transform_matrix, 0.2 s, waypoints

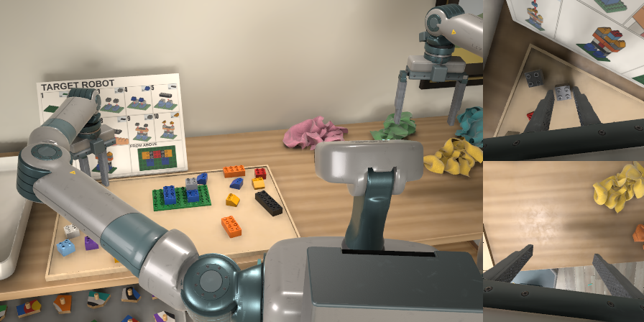R 654 -260 260, 0 0 -100, 0 -100 0, 128. L 625 625 39, 0 0 -100, 75 -66 0, 40. Base. Camera -571 167 859, 85 3 -52, 5 -100 1
right matrix: 1.000 0.000 -0.002 0.654 0.000 -1.000 -0.001 -0.260 -0.002 0.001 -1.000 0.260; gripper: 0.128
left matrix: 0.663 0.748 -0.001 0.625 0.748 -0.663 0.001 0.625 0.000 -0.002 -1.000 0.039; gripper: 0.040
base: 0.000 0.000 0.000

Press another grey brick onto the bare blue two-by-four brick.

right matrix: 1.000 0.000 -0.001 0.654 0.000 -1.000 0.000 -0.259 -0.001 0.000 -1.000 0.260
left matrix: 0.663 0.749 -0.001 0.625 0.749 -0.663 0.002 0.626 0.001 -0.002 -1.000 0.027; gripper: 0.034
